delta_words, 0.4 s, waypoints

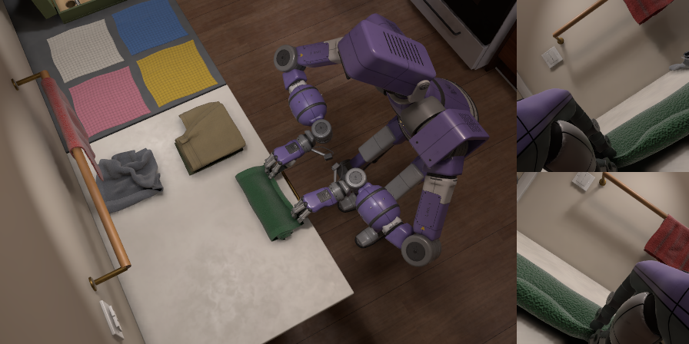R 42 1583 759, -52 79 -32, -70 -61 -38, 0, tips 16 38 124, 21 55 127, 1 52 127, -13 47 122. L 120 1581 616, -55 79 -26, 70 61 38, 1, tips 16 -38 124, 22 -54 126, 9 -54 127, -13 -49 123. Base. Camera 2415, 0 90 44, 100 0 0

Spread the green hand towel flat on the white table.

R right 4 up 10 away 2 tipaway 3 tipright 4 open 94t500451499i499546499m503547499r499553500 L right 4 up 10 away 2 tipaway 2 tipright 4 open 94t500548499i499451498m495456499r500449500 B500500500
